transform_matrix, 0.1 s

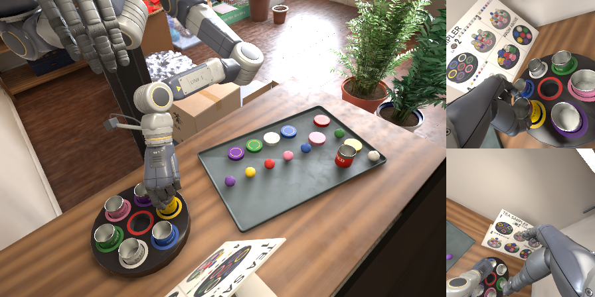R 532 -70 469, 0 0 -100, 100 0 0, 96, tips 15 -12 123, 21 106 124, 4 106 125, -13 107 122, -28 104 102. L 530 -83 85, 3 -2 -100, -90 44 -3, 26, tips 15 -18 124, 15 -73 125, 7 -45 63, -10 -43 56, -22 -42 51. Base. Camera 934 -98 624, -62 29 -73, 49 87 -8
right matrix: 0.000 1.000 -0.002 0.532 1.000 0.000 -0.002 -0.070 -0.002 -0.002 -1.000 0.469; gripper: 0.096; thumb: 0.015 -0.012 0.123; index: 0.021 0.106 0.124; middle: 0.004 0.106 0.125; ring: -0.013 0.107 0.122; little: -0.028 0.104 0.102
left matrix: -0.438 -0.899 0.026 0.530 -0.899 0.438 -0.016 -0.083 0.003 -0.031 -1.000 0.085; gripper: 0.026; thumb: 0.015 -0.018 0.124; index: 0.015 -0.073 0.125; middle: 0.007 -0.045 0.063; ring: -0.010 -0.043 0.056; little: -0.022 -0.042 0.051
base: 0.000 0.000 0.000

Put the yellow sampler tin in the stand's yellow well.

right matrix: 0.001 1.000 -0.001 0.532 1.000 -0.001 -0.001 -0.070 -0.001 -0.001 -1.000 0.469
left matrix: -0.438 -0.899 0.026 0.530 -0.899 0.438 -0.017 -0.083 0.004 -0.031 -1.000 0.085; gripper: 0.010; thumb: 0.017 -0.032 0.122; index: 0.016 -0.060 0.123; ring: -0.010 -0.043 0.055; little: -0.021 -0.041 0.051
